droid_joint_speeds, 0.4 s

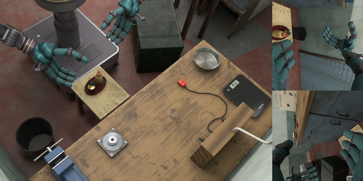R joints 66 64 9 119 99 48 -36, 550 -302 840, 76 49 -42, -26 -37 -89, 167, tips 0 -99 232, 37 96 235, 0 96 235, -37 96 235. L joints 57 77 25 114 32 23 18, 465 2 830, 11 -90 -41, 5 -41 91, 167, tips 0 99 232, 37 -96 234, 0 -96 234, -37 -96 235. Torso joints 235. Camera 1295 -738 2173, -29 39 -87, 69 72 9

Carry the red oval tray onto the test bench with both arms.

[0.01, 0.02, 0.01, -0.02, 0.00, -0.01, 0.00, 0.18, 0.000, 0.000, 0.000, 0.000, 0.000, 0.000, 0.000, 0.000, 0.000, 0.000, 0.000, 0.000, 0.00, 0.02, -0.01, -0.02, -0.01, 0.00, 0.00, 0.17, 0.000, 0.000, 0.000, 0.000, 0.000, 0.000, 0.000, 0.000, 0.000, 0.000, 0.000, 0.000, -0.086]
